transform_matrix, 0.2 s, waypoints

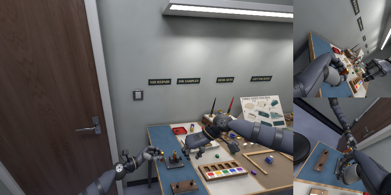R 452 -304 139, 4 -6 -100, 25 97 -5, 24, tips 16 27 124, 24 66 125, 6 66 126, -10 40 66, -22 39 60. L 519 -162 106, -29 -96 -5, -96 29 0, 12, tips 15 -32 124, 21 -58 125, 4 -59 125, -13 -57 121, -27 -55 109. Base. Camera 141 -17 593, 92 -17 -36, -18 -98 0
right matrix: -0.968 0.247 0.038 0.452 0.245 0.967 -0.064 -0.304 -0.053 -0.053 -0.997 0.139; gripper: 0.024; thumb: 0.016 0.027 0.124; index: 0.024 0.066 0.125; middle: 0.006 0.066 0.126; ring: -0.010 0.040 0.066; little: -0.022 0.039 0.060
left matrix: -0.015 -0.958 -0.288 0.519 -0.046 0.288 -0.956 -0.162 0.999 -0.001 -0.049 0.106; gripper: 0.012; thumb: 0.015 -0.032 0.124; index: 0.021 -0.058 0.125; middle: 0.004 -0.059 0.125; ring: -0.013 -0.057 0.121; little: -0.027 -0.055 0.109
base: 0.000 0.000 0.000

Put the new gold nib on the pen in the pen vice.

right matrix: -0.998 0.059 0.003 0.413 0.059 0.998 -0.015 -0.291 -0.004 -0.015 -1.000 0.114; gripper: 0.025; thumb: 0.015 0.027 0.124; ring: -0.010 0.040 0.065; little: -0.021 0.039 0.060
left matrix: -0.015 -0.958 -0.287 0.519 -0.047 0.288 -0.957 -0.163 0.999 -0.001 -0.049 0.106; gripper: 0.000; thumb: 0.015 -0.043 0.121; index: 0.020 -0.050 0.123; middle: 0.004 -0.056 0.124; ring: -0.013 -0.055 0.121
